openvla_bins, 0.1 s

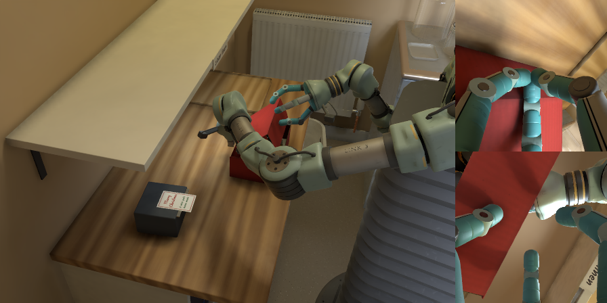R 148 -118 1234, -91 40 9, -38 -77 -51, 59, tips 0 -40 147, 31 18 147, -31 18 147. L 17 -51 1332, 5 25 97, -78 -59 19, 0, tips 0 8 146, 6 -5 147, -7 -3 147. Base. Camera 886, 1 -77 -64

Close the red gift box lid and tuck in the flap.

126 132 132 127 142 121 107 128 129 127 128 128 128 128 128 128 128 128 128 128 128 128 0 128 128 128 128 128 128 128 128 128 128 128 128
